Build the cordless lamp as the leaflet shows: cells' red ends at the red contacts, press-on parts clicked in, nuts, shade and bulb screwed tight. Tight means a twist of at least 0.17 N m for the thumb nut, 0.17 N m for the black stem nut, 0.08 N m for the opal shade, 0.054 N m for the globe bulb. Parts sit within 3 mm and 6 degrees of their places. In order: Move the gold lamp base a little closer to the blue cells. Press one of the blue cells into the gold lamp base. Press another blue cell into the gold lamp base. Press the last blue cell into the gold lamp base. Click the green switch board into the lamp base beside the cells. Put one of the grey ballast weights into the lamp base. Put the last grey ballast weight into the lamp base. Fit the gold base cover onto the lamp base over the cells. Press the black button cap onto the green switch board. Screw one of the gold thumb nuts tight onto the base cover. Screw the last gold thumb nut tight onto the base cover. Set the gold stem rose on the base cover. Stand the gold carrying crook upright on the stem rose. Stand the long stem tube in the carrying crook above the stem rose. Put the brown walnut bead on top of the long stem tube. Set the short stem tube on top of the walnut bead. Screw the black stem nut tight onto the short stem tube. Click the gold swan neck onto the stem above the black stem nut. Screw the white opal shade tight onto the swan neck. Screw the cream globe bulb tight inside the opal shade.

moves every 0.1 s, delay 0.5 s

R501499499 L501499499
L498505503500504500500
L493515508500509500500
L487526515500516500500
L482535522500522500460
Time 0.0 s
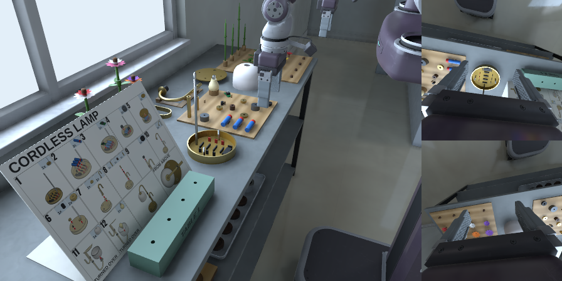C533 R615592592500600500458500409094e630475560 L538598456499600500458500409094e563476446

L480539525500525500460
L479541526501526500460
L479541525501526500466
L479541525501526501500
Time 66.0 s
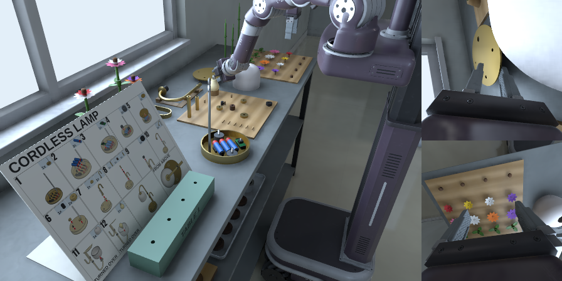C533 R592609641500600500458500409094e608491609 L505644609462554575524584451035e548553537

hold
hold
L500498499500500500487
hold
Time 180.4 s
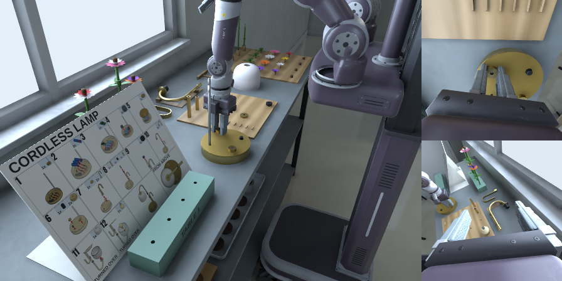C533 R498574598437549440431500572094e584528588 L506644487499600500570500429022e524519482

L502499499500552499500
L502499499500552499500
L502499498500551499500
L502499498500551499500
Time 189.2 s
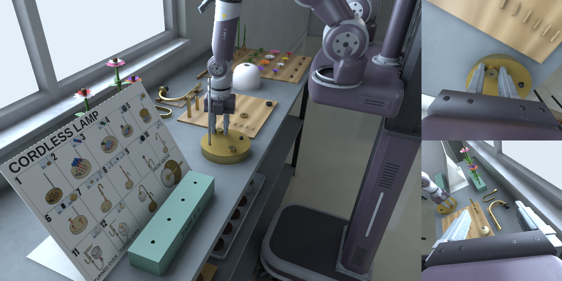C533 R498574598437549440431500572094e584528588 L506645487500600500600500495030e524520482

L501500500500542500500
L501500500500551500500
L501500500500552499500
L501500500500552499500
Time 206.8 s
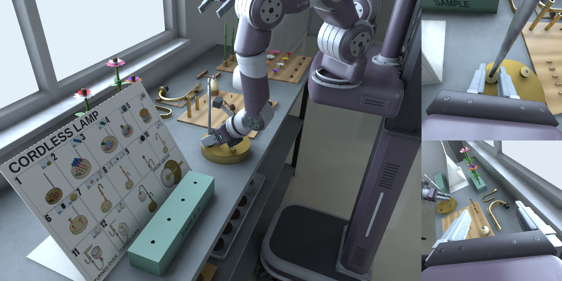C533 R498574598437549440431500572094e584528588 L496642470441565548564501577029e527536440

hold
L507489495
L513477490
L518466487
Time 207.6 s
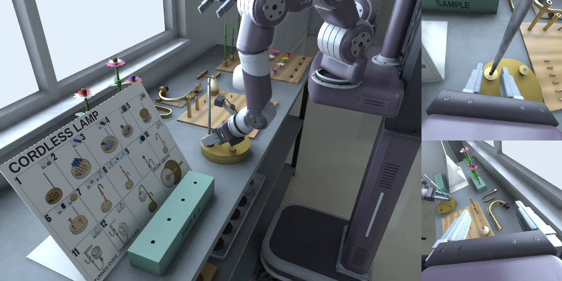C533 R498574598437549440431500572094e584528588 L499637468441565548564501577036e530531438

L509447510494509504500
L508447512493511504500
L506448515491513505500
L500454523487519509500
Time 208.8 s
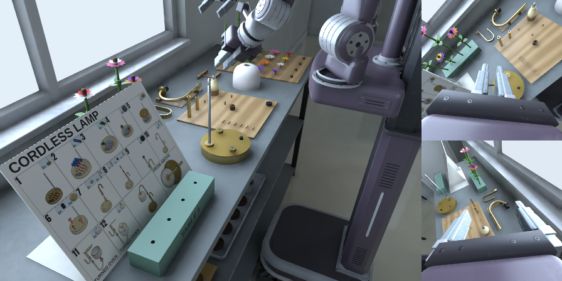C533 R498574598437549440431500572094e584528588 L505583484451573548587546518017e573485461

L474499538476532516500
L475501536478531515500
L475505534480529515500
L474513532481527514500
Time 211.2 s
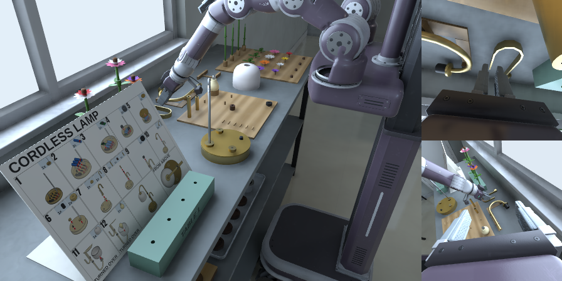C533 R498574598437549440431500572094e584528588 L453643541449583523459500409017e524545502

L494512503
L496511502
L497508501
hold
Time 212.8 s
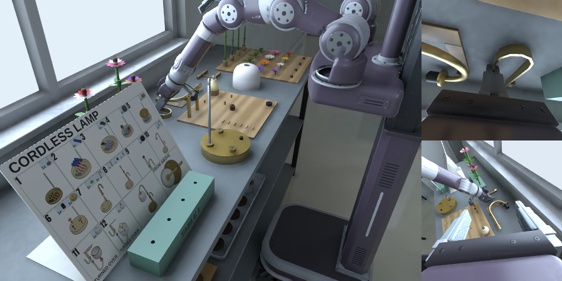C533 R498574598437549440431500572094e584528588 L448650543449583523458500409002e519552504

hold
hold
hold
L502488499
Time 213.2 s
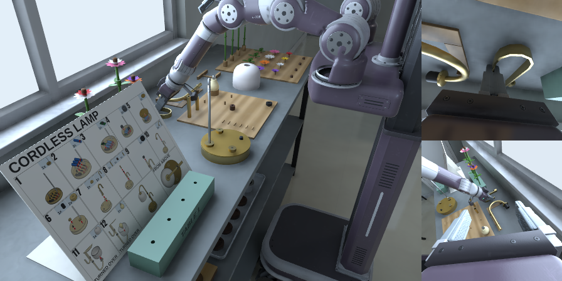C533 R498574598437549440431500572094e584528588 L448650543449583523458500409002e519552504

L502477499500499500500
L504473498501498498500
L506472497503496497500
L507472496503495497500
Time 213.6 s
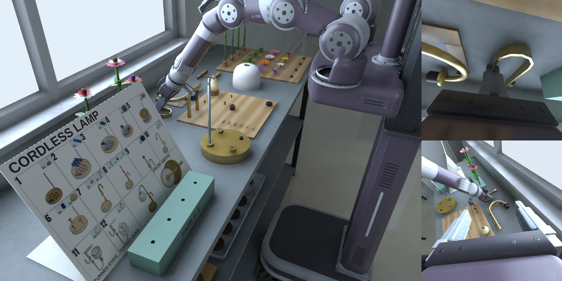C533 R498574598437549440431500572094e584528588 L448650543449583523458500409002e519552504

L508473496503495496500
L511473495505494494500
L514473494507491492500
L515470493508489491500
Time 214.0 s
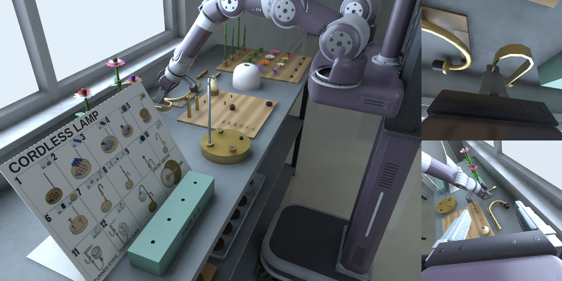C533 R498574598437549440431500572094e584528588 L449639542450584524461503408002e519541503

L515466492508488490500
L518461491510487489500
L520456491512485487500
L521454490512484486500
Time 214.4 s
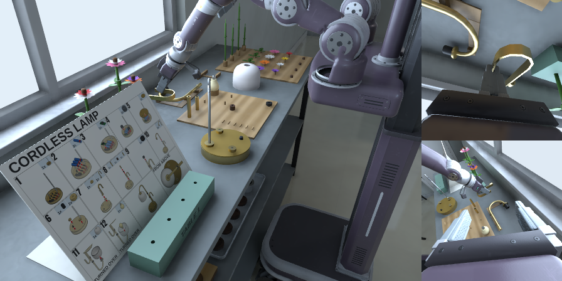C533 R498574598437549440431500572094e584528588 L452629541454585525469511406002e521532502

L521453490512483486500
L521453490512483486500
L521453490512484486500
L520453490512484486500
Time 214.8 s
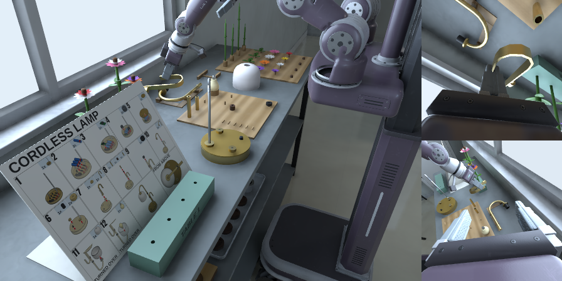C533 R498574598437549440431500572094e584528588 L460614537462588529490528404002e526518497

L519455490511484486500
L518458492510485487500
L516464493509487489500
L512473495507491492500
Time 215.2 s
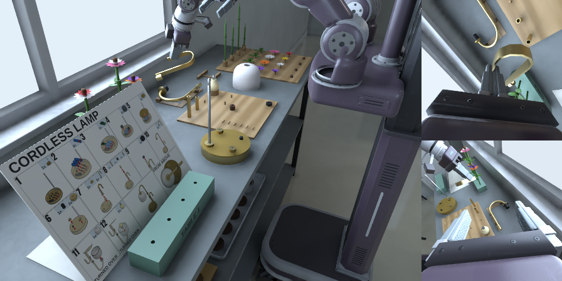C533 R498574598437549440431500572094e584528588 L468594533472588537521544413002e534503488

L507482496504494495500
L504491497502497497500
hold
hold
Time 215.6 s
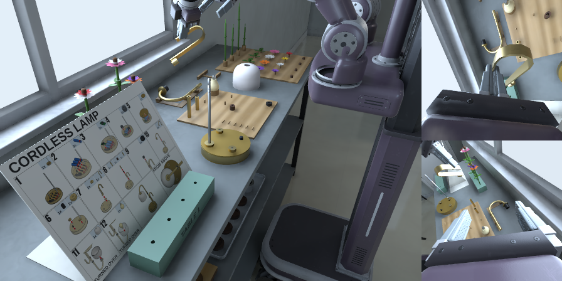C533 R498574598437549440431500572094e584528588 L476575530479586546549550428002e544494481

hold
hold
B499503500
B495510500
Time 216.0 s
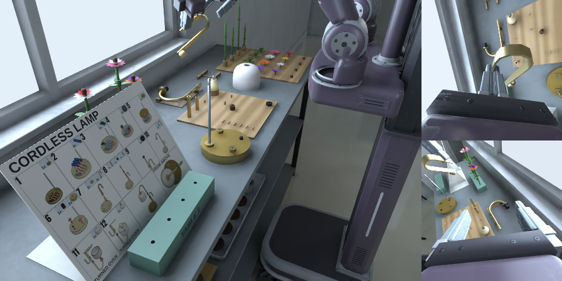C533 R498574598437549440431500572094e584528588 L479569529482585550557550435002e548490478

B489520501
B483531501
B478540502
B474547502
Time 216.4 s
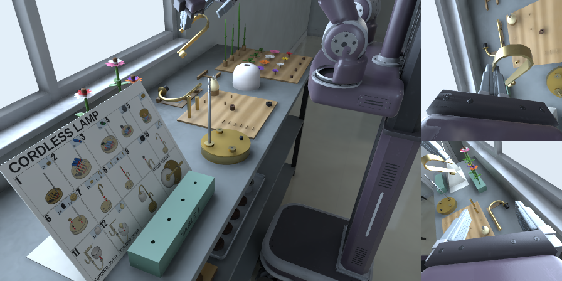C533 R498574598437549440431500572094e584528588 L479569528482585550557550435002e548490477

B471552502
B470555502
B470555502
B470554502
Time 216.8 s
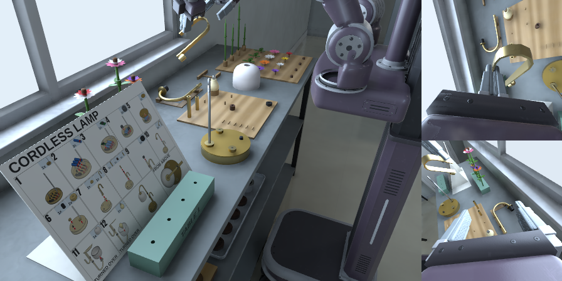C533 R498574583437548439431500572094e585528573 L480569514482585549557550435002e549490462

B473550502
B476544502
B480536502
B485526501
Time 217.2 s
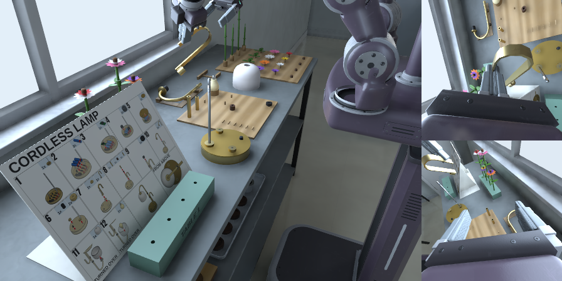C533 R499574555437549439430500572094e585528546 L481569486481585550558550436002e551490435

B491516500
hold
L501499503
hold
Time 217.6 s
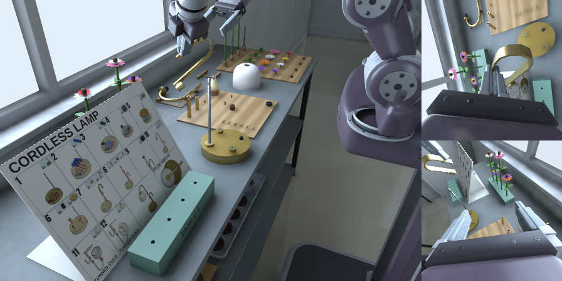C533 R500573531438549439430500571094e586528523 L482569461481585550558551436002e552491412

hold
hold
hold
hold
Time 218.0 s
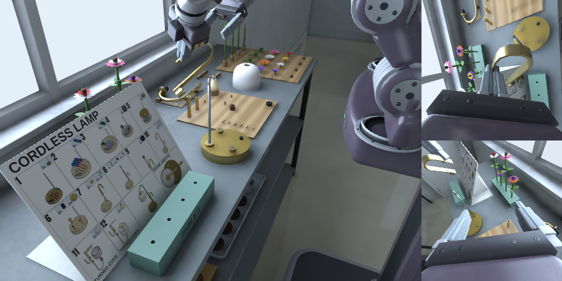C533 R500574527438549439430500571094e586529519 L482569457481585550558550436002e552491408

hold
hold
hold
L502498495505493495500
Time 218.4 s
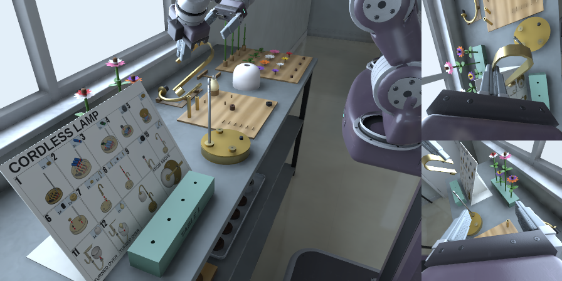C533 R500573527438549439430500571094e586528519 L482569458481585550558550436002e553490408

L503497490511485488500
L503497485517477482500
L503497482521471477500
L502496481523469476500
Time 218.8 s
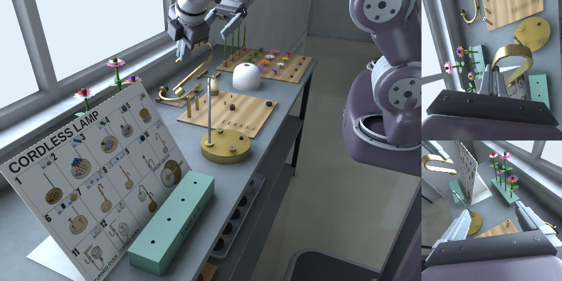C533 R500574527438549439430500571094e586528519 L482569458481585549558550436002e552490408

L502495481522470476500
L502495482520472477500
L501496484518475481500
L500497488513482486500
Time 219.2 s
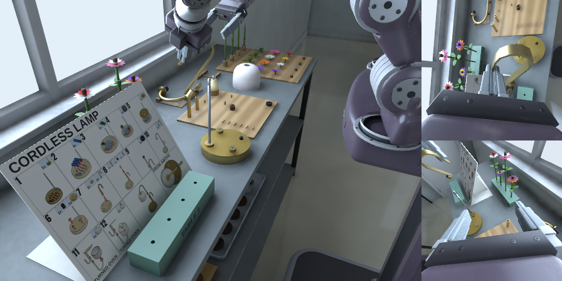C533 R500574527438549439430500571094e586528519 L483568452483576563586542472002e552490402

L501499492508489491500
L501499496504494496500
hold
L501499500500500500500
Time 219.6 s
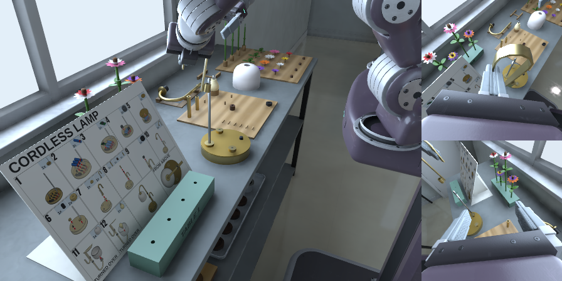C533 R500574527438549439430500571094e586528519 L483567444476560577597511522002e552490396

hold
hold
hold
L501499509
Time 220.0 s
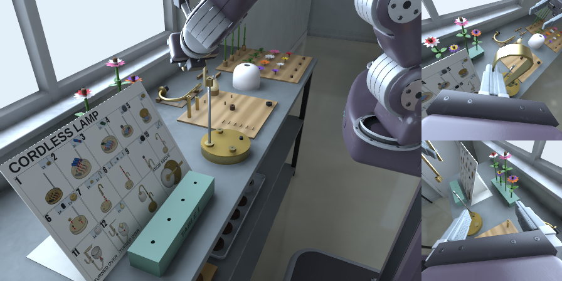C533 R500574527438549439430500571094e586528519 L483567442472556578595501533002e552490395

L501499519
L501500526
L500500528501500500500
L500500529
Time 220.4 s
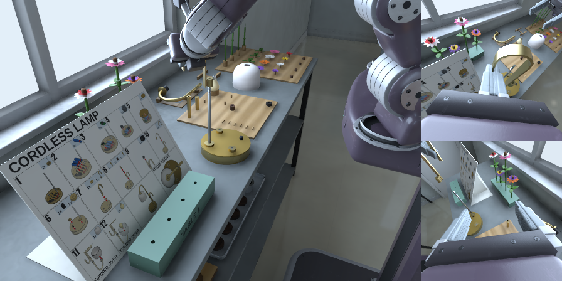C533 R500574527438549439430500571094e586528519 L483567442472556578595501532002e552490395

L501499527
L501499521501500500500
L501500515
L501503507
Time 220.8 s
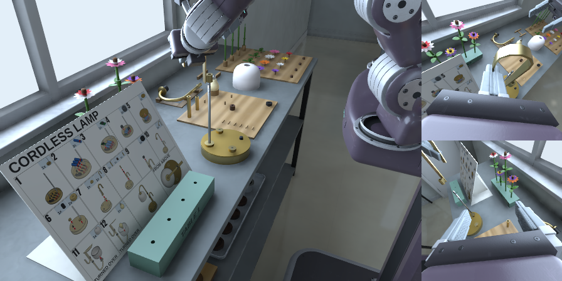C533 R500574527438549439430500571094e586528519 L483567453473556578595501532002e551490400

L501507501
L501509499
L501509499
L501508499
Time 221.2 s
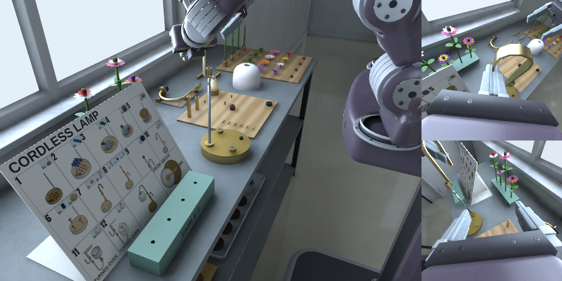C533 R500574527438549439430500571094e586528519 L482567462473555579595501532002e550491403

L501509499
L500511498
L500513498
L500514498500500500500
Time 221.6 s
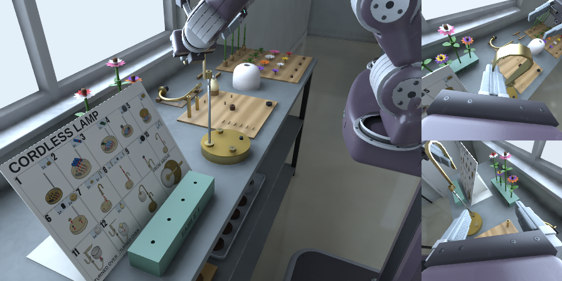C533 R500574527438549439430500571094e586528519 L482571463473555579595500532002e548493405

L500515498
L500516498
L500514498
L500508498
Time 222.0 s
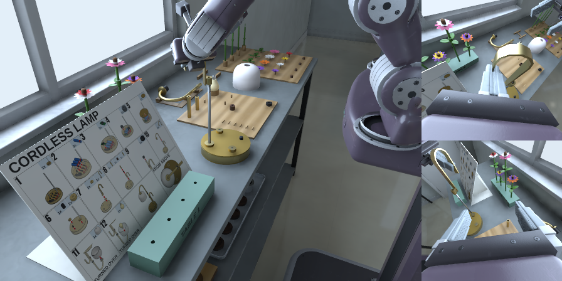C533 R500574527438549439430500571094e586528519 L482577464473555579595500532002e545495405

hold
hold
hold
L500505499
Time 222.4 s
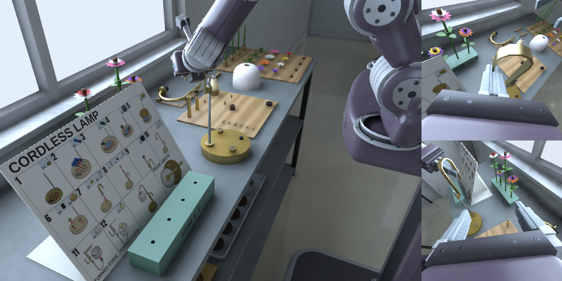C533 R500574527438549439430500571094e586528519 L482583463473554580595499532002e541499406

L500512499
L500515498
L500515498
L500515498
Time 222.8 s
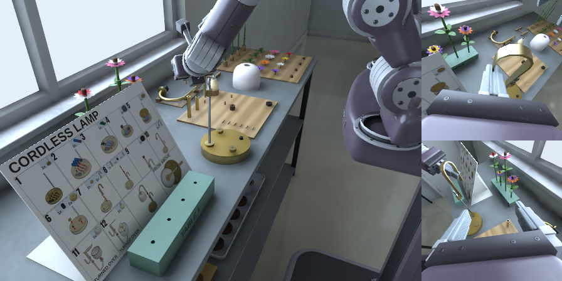C533 R500574527438549439430500571094e586528519 L482584463473554579595499532002e540499406

L500514498
L500515498
L500515498
L500515498
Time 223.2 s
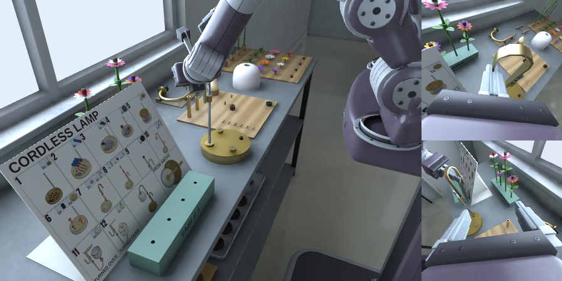C533 R500574527438549439430500571094e586528519 L482590464473555579595499532002e538502407

L500515498
L500515498
L500514498
L500508498
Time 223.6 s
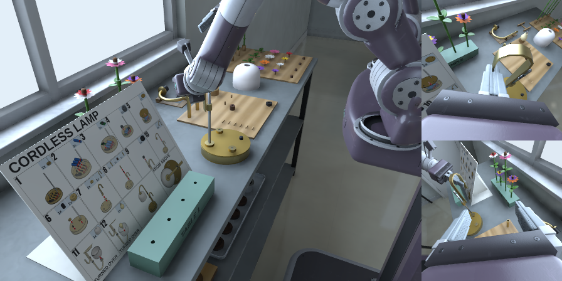C533 R500574527438549439430500571094e586528519 L482598463473555579595499532002e533507408

hold
hold
hold
L500505499
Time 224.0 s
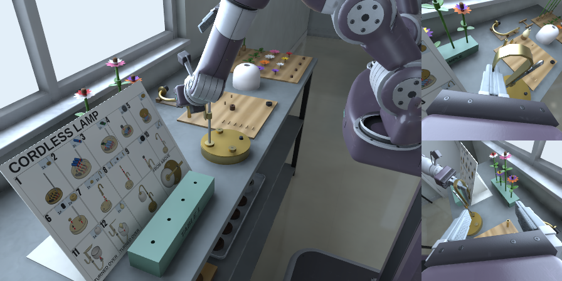C533 R500574527438549439430500571094e586528519 L482604463473554580595499532002e530511409

L500512499
L500515498
L500515498
L500514498
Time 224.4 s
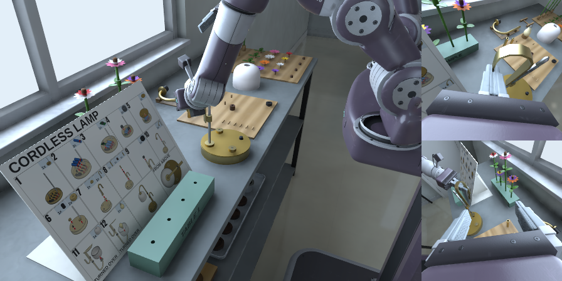C533 R500574527438549439430500571094e586528519 L482605463473555579595499532002e529513409

L500514498
L499515498
L499515498
L500513498
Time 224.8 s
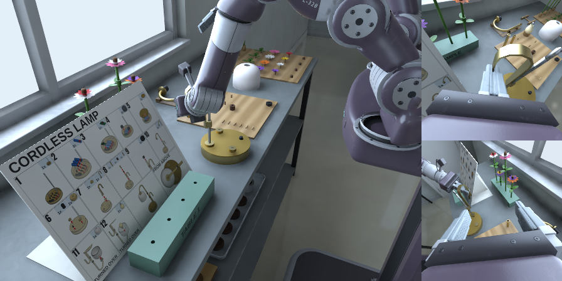C533 R500574527438549439430500571094e586528519 L482612463473555579595499532002e526517410

L500511498
L500509498
L500506498
L499504498
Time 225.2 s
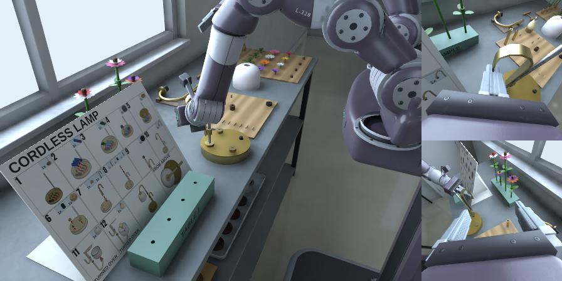C533 R500574527438549439430500571094e586528519 L482618463474555579595499532002e523522410

L499503498
hold
hold
hold
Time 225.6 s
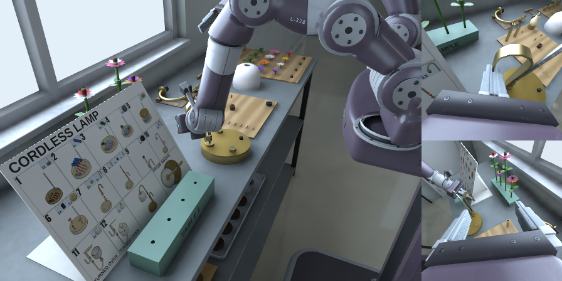C533 R500574527438549439430500571094e586528519 L482623463473555579595499532002e521527411

L500499499499500501518
hold
hold
L499498498
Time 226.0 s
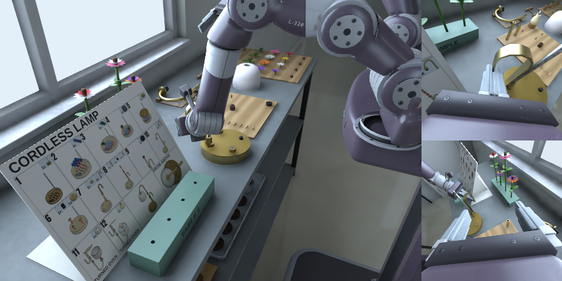C533 R500574527438549439430500571094e586528519 L482624463473554580595499532002e521528411

hold
hold
hold
hold
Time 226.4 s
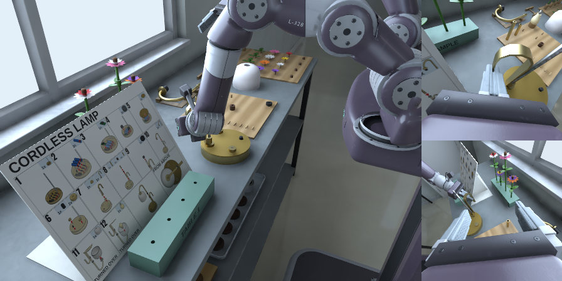C533 R500574527438549439430500571094e586528519 L482625463473555579595499532002e521528411

hold
hold
R499511498500505499500 L503492495
R495525497501511498500 L504484488
